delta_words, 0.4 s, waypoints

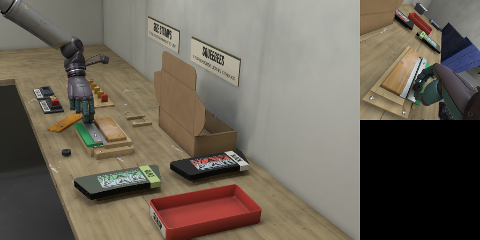R -283 565 1398, 0 100 0, 38 0 -92, 20, tips 13 28 124, 24 62 125, 6 62 125, -10 43 56, -22 42 51. Base. Camera 631, 1 37 93, 100 -4 0

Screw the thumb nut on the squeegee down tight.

R up 1 away 2 cw 56 close 15t506515497i498492497m500494498r500500500l501499501 B500500500
